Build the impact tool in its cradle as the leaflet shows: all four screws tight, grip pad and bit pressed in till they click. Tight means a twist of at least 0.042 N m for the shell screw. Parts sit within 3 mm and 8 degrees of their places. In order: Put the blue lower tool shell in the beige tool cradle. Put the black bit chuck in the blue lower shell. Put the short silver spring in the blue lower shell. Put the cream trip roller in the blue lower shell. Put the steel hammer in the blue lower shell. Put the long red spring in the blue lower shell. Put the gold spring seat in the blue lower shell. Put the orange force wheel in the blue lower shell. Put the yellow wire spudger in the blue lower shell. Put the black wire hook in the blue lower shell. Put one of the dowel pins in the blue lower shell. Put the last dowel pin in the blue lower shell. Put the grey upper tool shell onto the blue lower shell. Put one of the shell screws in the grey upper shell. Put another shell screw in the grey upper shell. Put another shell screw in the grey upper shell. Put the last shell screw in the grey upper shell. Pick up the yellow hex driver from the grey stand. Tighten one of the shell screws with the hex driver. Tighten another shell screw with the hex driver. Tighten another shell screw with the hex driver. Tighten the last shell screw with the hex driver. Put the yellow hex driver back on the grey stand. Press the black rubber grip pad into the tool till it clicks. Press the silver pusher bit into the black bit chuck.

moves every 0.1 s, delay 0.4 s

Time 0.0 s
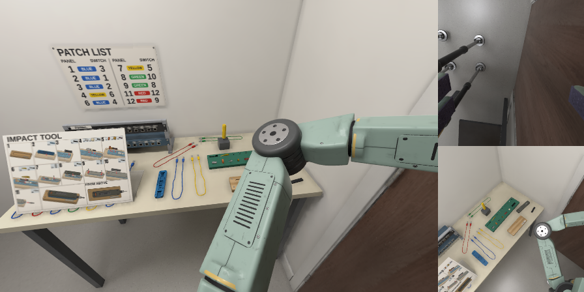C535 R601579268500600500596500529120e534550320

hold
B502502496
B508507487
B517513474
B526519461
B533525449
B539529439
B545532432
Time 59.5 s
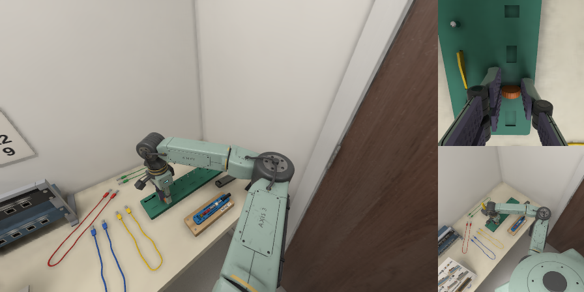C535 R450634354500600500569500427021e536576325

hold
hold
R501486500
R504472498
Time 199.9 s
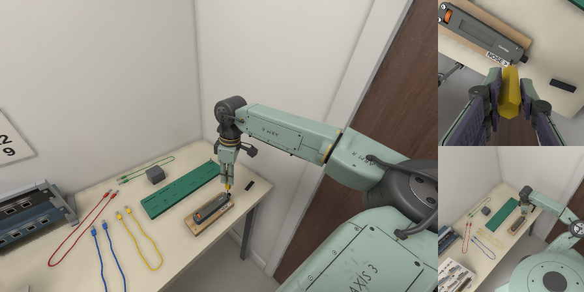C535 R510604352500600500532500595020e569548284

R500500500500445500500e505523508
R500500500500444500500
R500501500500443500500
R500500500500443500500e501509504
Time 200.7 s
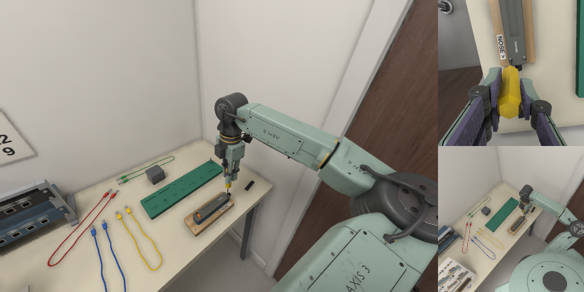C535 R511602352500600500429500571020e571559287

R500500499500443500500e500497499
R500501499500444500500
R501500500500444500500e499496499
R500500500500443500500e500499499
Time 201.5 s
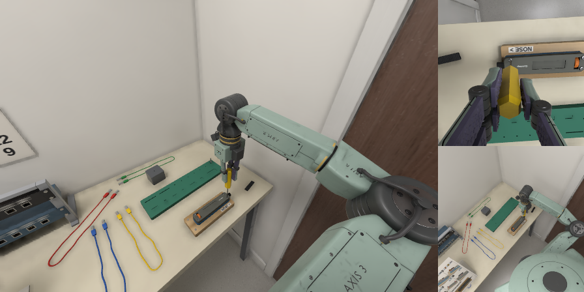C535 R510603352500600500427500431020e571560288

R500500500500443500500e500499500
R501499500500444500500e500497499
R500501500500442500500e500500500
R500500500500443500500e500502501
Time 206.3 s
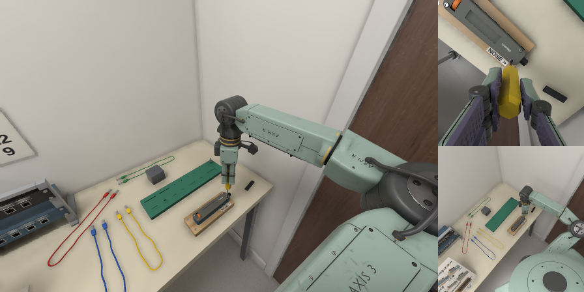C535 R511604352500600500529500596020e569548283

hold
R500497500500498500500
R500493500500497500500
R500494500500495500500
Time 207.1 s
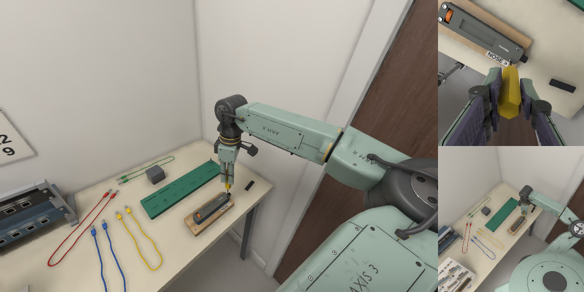C535 R511603352500600500531500595020e569547283

R500500500500444500500
R500500500500443500500
R500500500500443500500e501511504
R500501500500443500500e500504502
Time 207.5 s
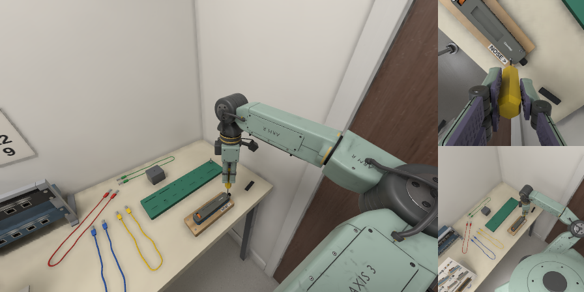C535 R511603352500600500494500600020e570552285

R499500500500444500500e501504501
R499500500500444500500e500498499
R500500500500443500500
R501500500500444500500e500497498
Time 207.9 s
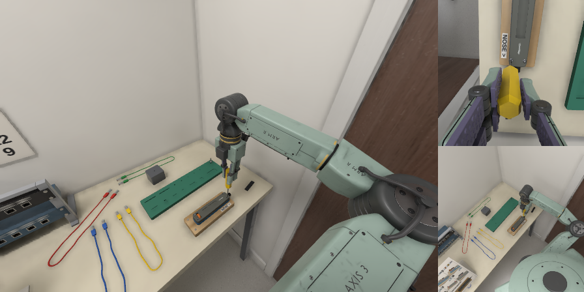C535 R511602352500600500422500563020e571559287

R500500500500444500500
R500500500500443500500e500498499
R500501500500442500500e501500499
R501500500500443500500e501500499
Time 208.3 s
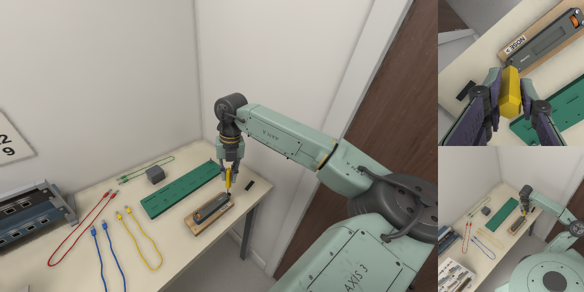C535 R511602352500600500401500486020e571559288

R500500499500442500500e500498499
R500500500500444500500
R500500500500443500500e499496499
R500500500500442500500
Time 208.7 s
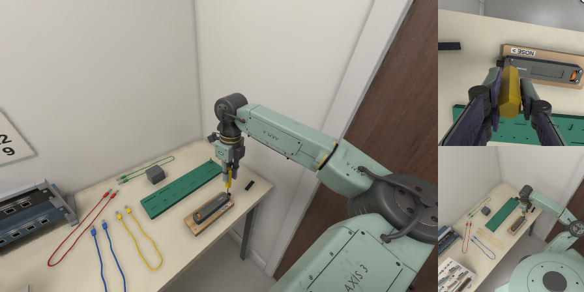C535 R511603352500600500443500418020e571559288

R500499500500443500500e500498499
R500501500500444500500e500500500
R501500501500443500500e500500500
R500500500500442500500e500498499
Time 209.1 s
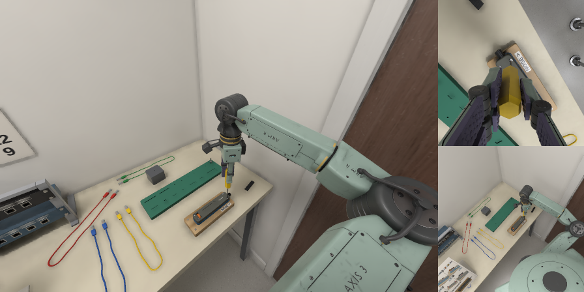C535 R511603352500600500522500403020e572559287

R500500500500443500500
R500500500500443499500e500510505
R500501501500448500500e499500501
R500500500500466500500e499491497
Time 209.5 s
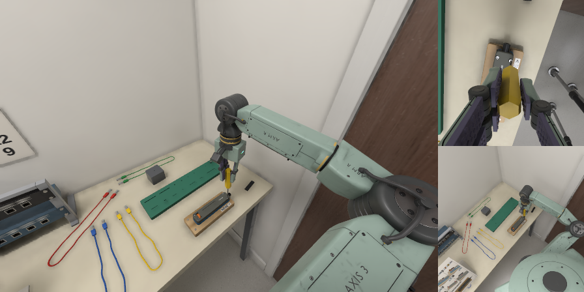C535 R511603352500600500587500451020e572560287

R500499499500486500500
hold
hold
R500501500500502500500
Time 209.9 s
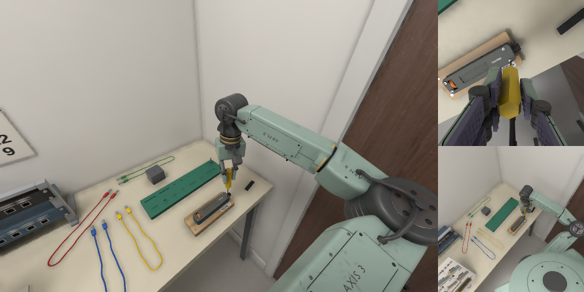C535 R511603352500600500596500528020e572561288

R500503500500506500500
R500504500500512500500
R500504500500519500500
R500503500500532500500
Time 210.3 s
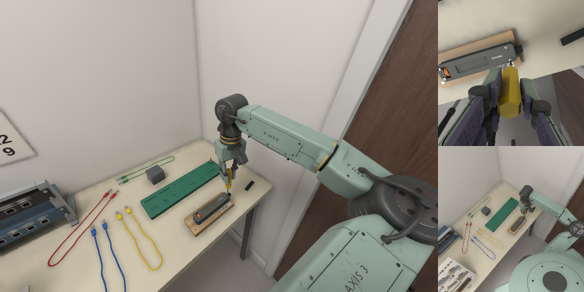C535 R511603352500600500592500540020e572559287

R500501500500545500500
R500501500500552500500
R500501500500554500500e496479492
R500501499500554500500e498491497
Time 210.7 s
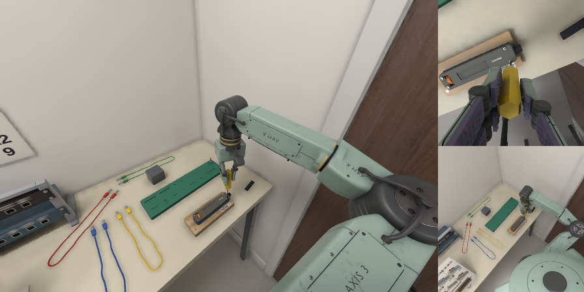C535 R511604352500600500597500524020e572559287

R499501500500553500500
R499501500500553500500e500502501
R500501500500552500500e500502501
R500501500500553500500e499499500
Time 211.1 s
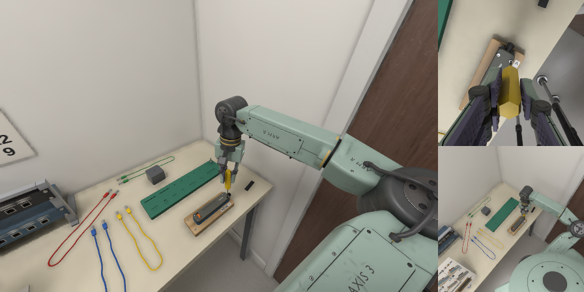C535 R511604352500600500590500456020e570552285

R500501500500553500500e500500500
R500501500500553500500e501502500
R499501500500553500500e501505502
R500501500500553500500
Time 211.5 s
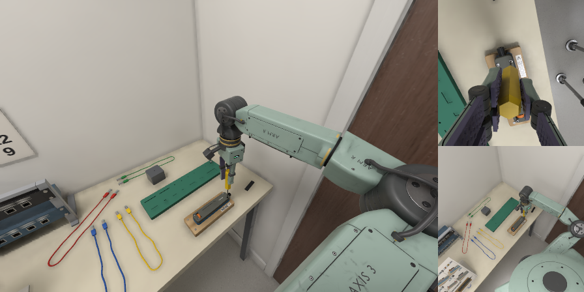C535 R510604352500600500533500406020e570551284

R500501500500553500500e501502500
R500501500500553500500e501501500
R499501500500553500500e500502502
R500501500500553500500e500501501
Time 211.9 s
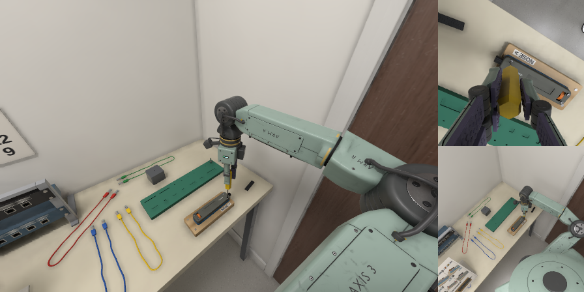C535 R510604352500600500458500409020e570551284

R500501500500552500500e499498500
R500501500500553500500e500502501
R500501500500554500500
R500501501500552500500e500502501
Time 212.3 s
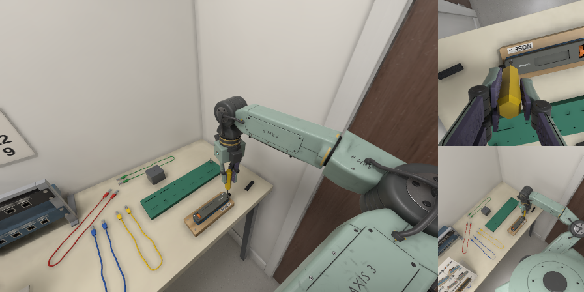C535 R510604352500600500406500465020e570551284

R500501501500549500500e501502501
R500501501500531500500
R500501500500511500500
hold
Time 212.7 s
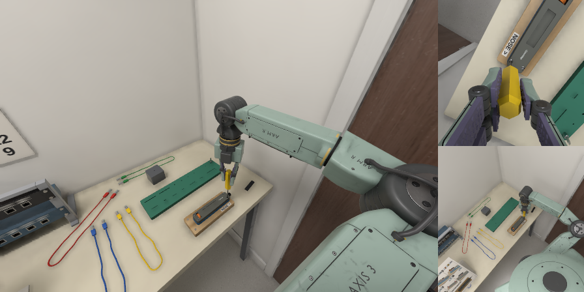C535 R510604352500600500408500540020e570550284

R500501500500500500500
R500501500500503500500
R500501500500519500500e502506501
R500501500500533500500e502506501
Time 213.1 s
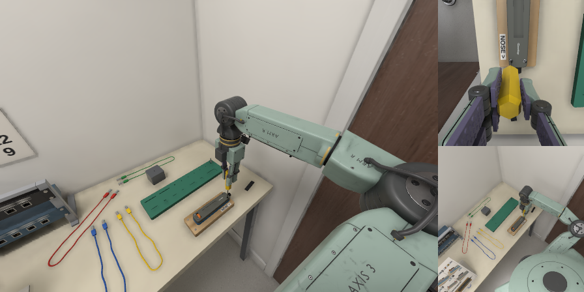C535 R510604352500600500436500577020e570550285

R500501500500526500500
R500501500500511500500
hold
hold
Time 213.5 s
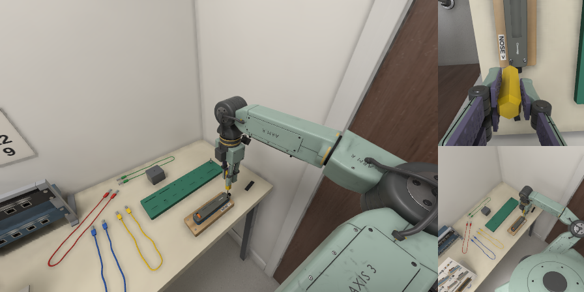C535 R511604352500600500445500584020e570551284

R500501500500519500500e500501500
R500501500500535500500e501505502
R500501500500527500500
hold
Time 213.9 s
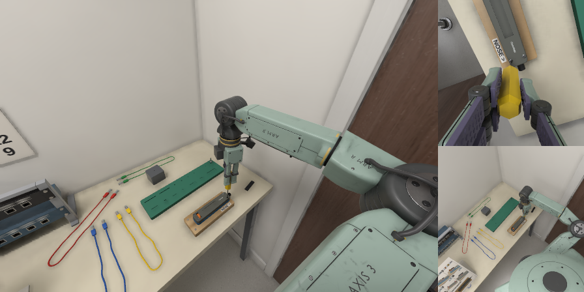C535 R510604352500600500467500594020e570551284

hold
hold
R500501500500487500500
R500500500500475500500
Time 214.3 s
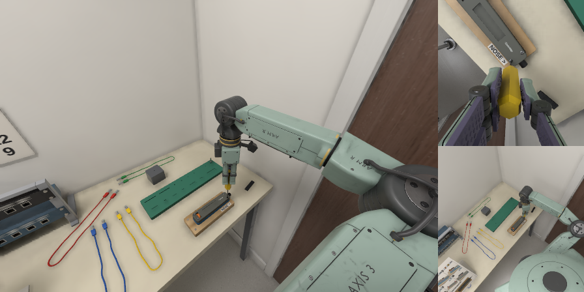C535 R510604352500600500501500600020e570552285

R500496500500476500500
R500493500500484500500
R500494500500492500500
hold
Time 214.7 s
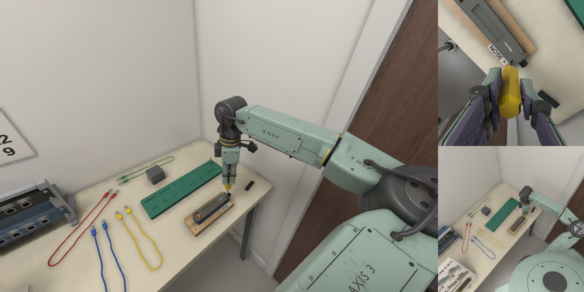C535 R511604352500600500489500599020e571553285

hold
R499498500500478500500e501510505
R498497499500455500500
R496497497500444500500
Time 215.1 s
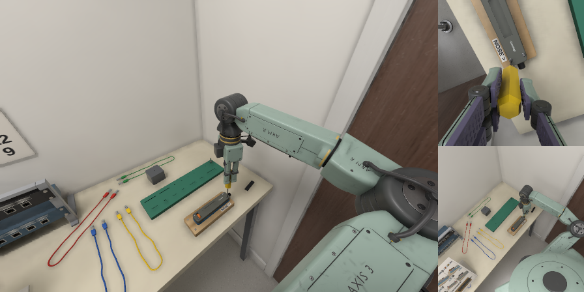C535 R511602352500600500470500595020e571554286

R494499495500444500500e500501501
R492499493500443500500e499500501
R491499491500443500500e499495499
R489499490500444500500e499499501
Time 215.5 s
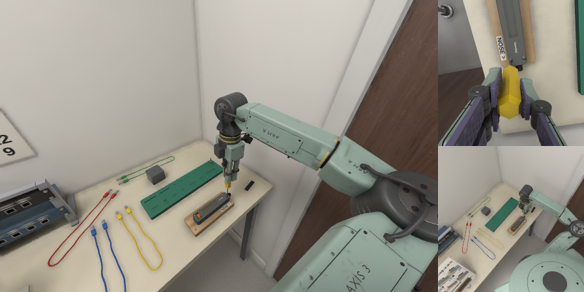C535 R510602352500600500434500575020e571559288

R488499489500444500500e498497501
R486499488500445500500e498499502
R485499487500444500500e498501504
R485499486499444500500e498498503
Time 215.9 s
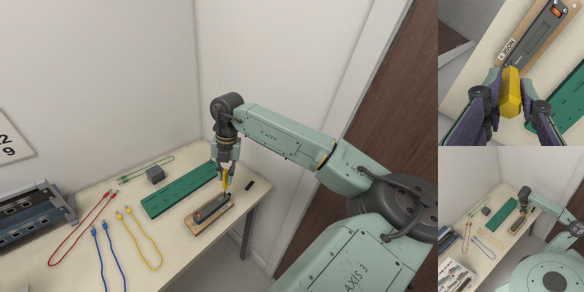C535 R506601348500600500400500502020e571558288

R485500486499444500500e498502505
R484500486500443500500e497499504
R484500486500445500500e496501506
R485500486499445500500e496498505
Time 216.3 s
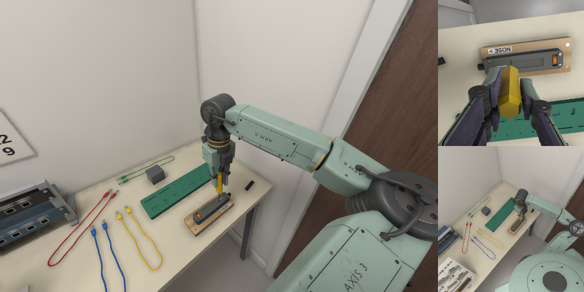C535 R501601344500600501423501436020e570558289

R485500487499444500500e496501507
R486500488500443500500e496504508
R487501489500444501500e496502506
R489501490499444500500e497502506
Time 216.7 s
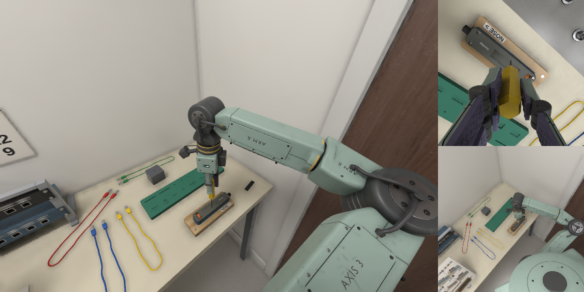C535 R495601338500600500494501400020e569557291

R490501491499443500500e496499505
R492501493500444500500e497497502
R494500494500445500500e498500503
R496500496500445500500e499502503
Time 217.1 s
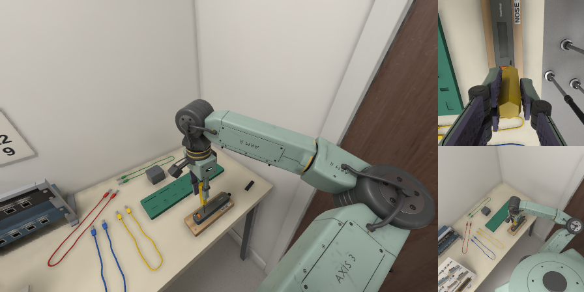C535 R489601333500600500568500427020e568558293

R497502498500444500500e499505504
R499503499500445500500
R499502500500448500500e499522511
R500502501500467500500
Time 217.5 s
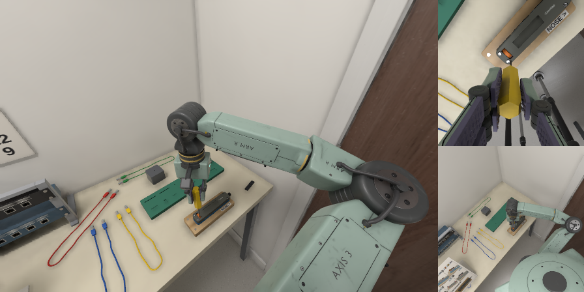C535 R485601330500600500600500500020e566558295

R500501500500488499500
hold
R500500500500499500500
hold
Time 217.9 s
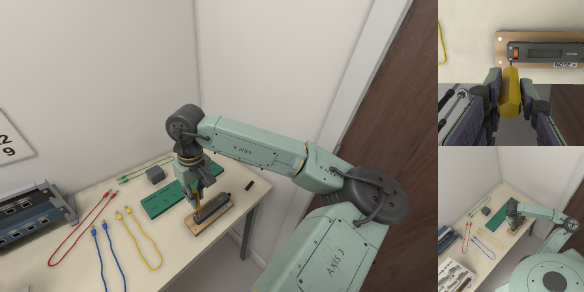C535 R484602329500600500569500572020e566564298

hold
R499501500500503500500
R499502500500506500500
R499503500500512500500
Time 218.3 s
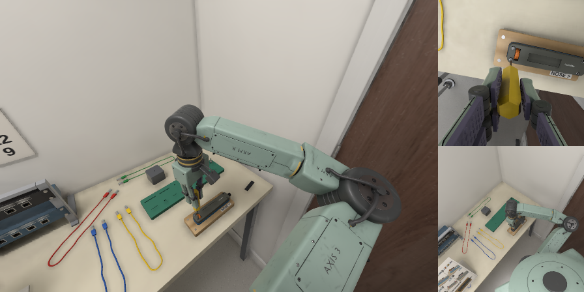C535 R484602329500600500561500580020e566565299

R500504500500519500500
R500503500500534500500
R500502500500548500500e501477488
R500501500500555500500
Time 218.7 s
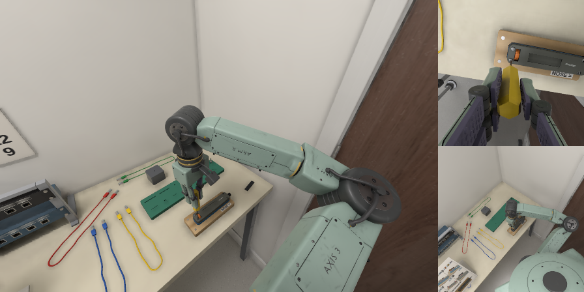C535 R484603329500600500564500577020e566565299

R500501500500556500500
R500501500500555500500
R500501500500555500500e499486493
R500501499500557500500e500498499
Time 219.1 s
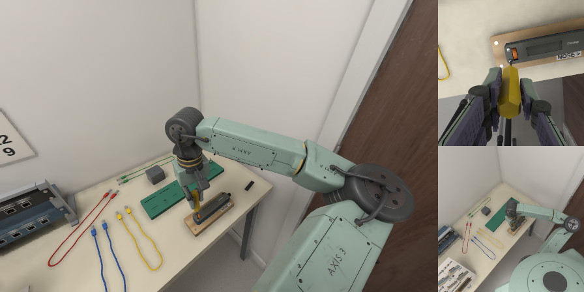C535 R484603329500600500595500530020e566556294

R500501500500557500500e500499500
R500501500500556500500e500502501
R500501500500556500500e501506503
R500501500500556500500e500502501
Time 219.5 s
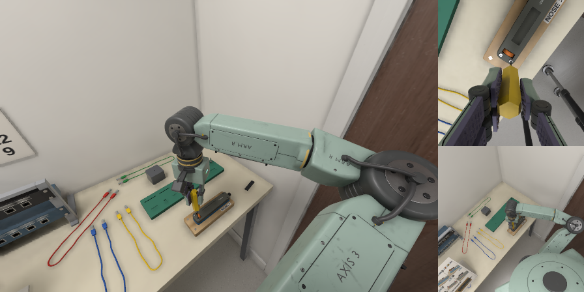C535 R484603330500600500592500461020e565550291

R500501500500556500500e500501501
R500501500500558500500e500500500
R500501500500556500500e500501501
R500501500500556500500e500502501
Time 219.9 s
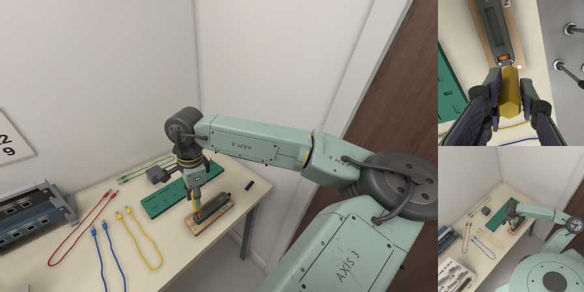C535 R484604329500600500534500406020e566551292

R500501500500556500500e500499500
R500501500500556500500e500501501
R500501500500557500500e500499500
R500501500500556500500e500500500
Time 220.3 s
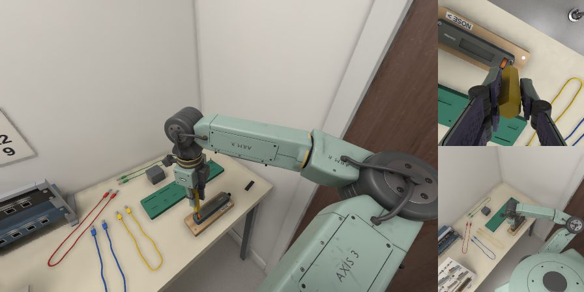C535 R484604329500600500454500411020e566551292

R500501500500556500500e500502501
R500501500500556500500e500499499
R500501500500556500500e500501501
R500501500500557501500e500501500
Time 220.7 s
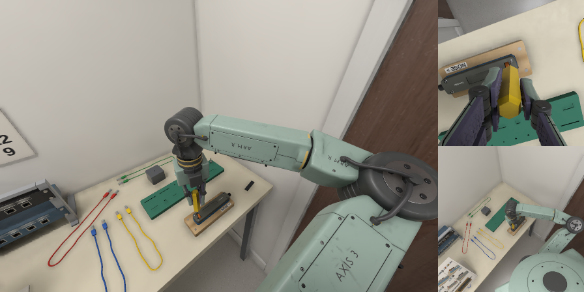C535 R484604329500600500404500472020e565551292

R500501500500557500500e500501501
R500501500499556500500
R500501500500553500500e499496498
R500501500500534500500
